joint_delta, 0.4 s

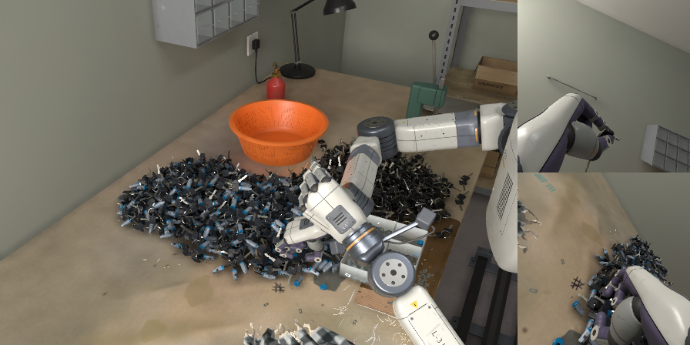R joints 75 5 -87 93 37 -97 78, 540 66 70, 1 -19 -98, 100 4 0, 15, tips 17 26 106, 17 68 108, 6 43 74, -10 41 66, -21 39 60. L joints 11 57 1 131 12 -6 111, 500 212 421, 47 -88 5, -61 -36 -70, 0, tips 15 -38 124, 16 -52 125, 6 -45 63, -10 -43 56, -22 -42 50. Torso joints 597. Base. Camera 415 992 908, 20 -82 -54, -97 -24 1

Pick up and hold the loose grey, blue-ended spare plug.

R500500500500500500500501t500500500i500500500m500500500r500500500l500500500 Lt505475489i506527486m500500500r500501500l500500500
